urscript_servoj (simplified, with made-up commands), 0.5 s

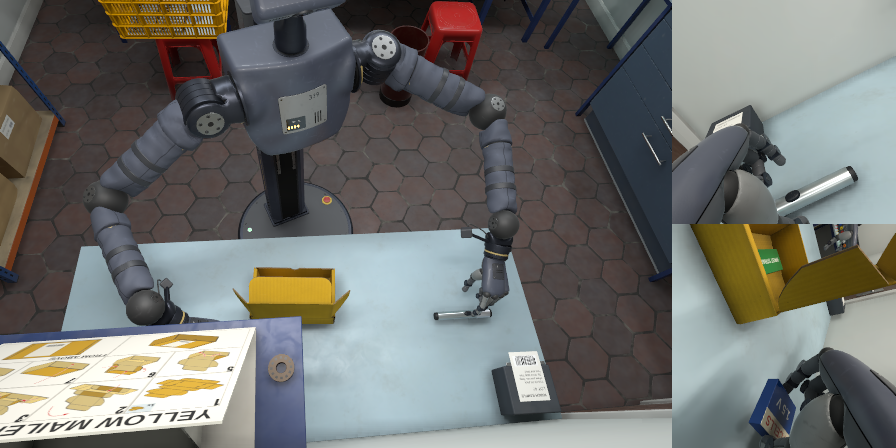R joints 5 61 -3 98 90 -58 -85, 520 -407 75, 49 -13 -86, 25 97 -1, 31, tips 15 14 124, 15 76 125, 6 45 62, -10 43 56, -22 41 51. L joints 68 50 -83 76 97 -25 -4, 673 240 76, 13 -32 -94, -91 34 -24, 39, tips 15 -10 124, 15 -84 126, 6 -43 74, -10 -40 66, -21 -39 59. Torso joints 689. Base. Camera 754 -265 1071, -39 25 -89, 43 90 6
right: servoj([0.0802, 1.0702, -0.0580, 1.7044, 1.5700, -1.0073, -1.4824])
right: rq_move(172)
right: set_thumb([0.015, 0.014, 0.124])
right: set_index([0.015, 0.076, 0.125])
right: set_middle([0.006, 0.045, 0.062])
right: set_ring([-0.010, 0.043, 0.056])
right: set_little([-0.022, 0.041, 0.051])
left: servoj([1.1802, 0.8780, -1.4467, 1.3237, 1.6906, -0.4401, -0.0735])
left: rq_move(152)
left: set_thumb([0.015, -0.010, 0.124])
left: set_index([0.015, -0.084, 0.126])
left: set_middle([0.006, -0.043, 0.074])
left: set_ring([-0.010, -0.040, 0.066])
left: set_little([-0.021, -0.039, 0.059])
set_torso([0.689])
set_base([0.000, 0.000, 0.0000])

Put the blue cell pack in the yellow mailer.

right: servoj([-0.5503, 0.9951, 0.5310, 2.0932, 1.5201, -1.0271, -1.3592])
right: rq_move(212)
right: set_thumb([0.017, 0.027, 0.123])
right: set_index([0.016, 0.062, 0.123])
right: set_middle([0.006, 0.044, 0.063])
right: set_little([-0.021, 0.041, 0.052])
left: servoj([1.1821, 0.8785, -1.4481, 1.3250, 1.6876, -0.4402, -0.0697])
left: rq_move(151)
left: set_thumb([0.015, -0.009, 0.124])
left: set_middle([0.006, -0.043, 0.075])
left: set_little([-0.021, -0.039, 0.058])
set_base([0.000, 0.000, -0.0001])
